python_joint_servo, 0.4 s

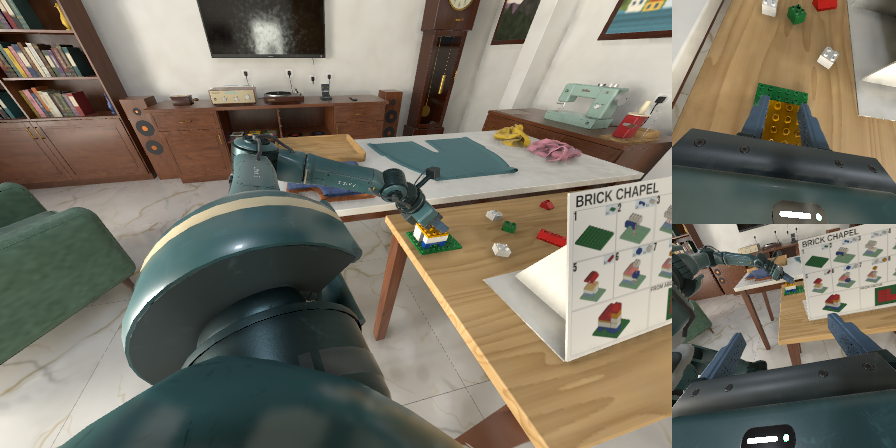R joints 21 37 12 113 -63 89 -44, 393 -206 979, 10 98 -19, 99 -10 3, 110. L joints 97 90 -111 108 -111 29 20, 505 441 827, 76 -11 -64, -15 -99 -2, 39. Torso joints 259. Base. Head 69 37. Camera 58 79 1201, 29 74 -60, 93 -36 0
right.servo_j([0.364, 0.647, 0.210, 1.970, -1.105, 1.558, -0.775])
right.gripper.move(0.110)
left.servo_j([1.687, 1.578, -1.930, 1.892, -1.939, 0.498, 0.355])
left.gripper.move(0.039)
torso.move(0.259)
base.move(0.000, 0.000, 0.000)
head.move(1.200, 0.650)

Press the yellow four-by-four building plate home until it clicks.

right.servo_j([0.377, 0.647, 0.197, 1.964, -1.110, 1.555, -0.769])
left.servo_j([1.661, 1.550, -1.953, 1.840, -1.832, 0.479, 0.290])
left.gripper.move(0.040)
torso.move(0.257)
